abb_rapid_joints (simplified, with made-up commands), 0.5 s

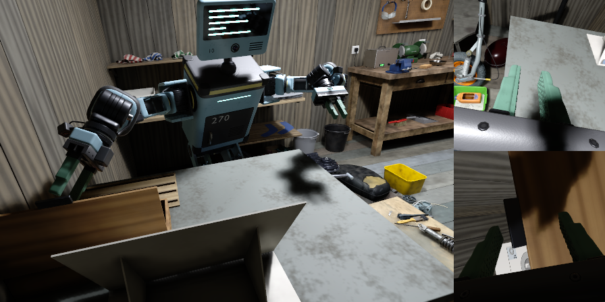R joints 131 49 -81 46 -135 69 112, 707 -660 280, 52 -61 -60, -68 14 -72, 66. L joints 119 48 -72 114 -130 63 53, 633 163 264, 83 -29 -47, -33 -94 1, 22. Torso joints 361. Base. Camera 1261 -553 558, -83 38 -42, 44 89 -7
T_ROB_R: MoveAbsJ [130.8,49.4,-81.2,46.4,-134.7,69.2,112.3], v10, fine, tool0;
T_ROB_R: g_MoveTo 66.2;
T_ROB_L: MoveAbsJ [119.1,48.4,-72.2,114.0,-129.7,63.2,52.6], v10, fine, tool0;
T_ROB_L: g_MoveTo 22.2;
Set_torso [361.4];
Set_base [0.0,0.0,0.0];

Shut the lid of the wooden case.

T_ROB_R: MoveAbsJ [130.0,47.8,-81.0,41.9,-134.4,66.5,110.7], v40, fine, tool0;
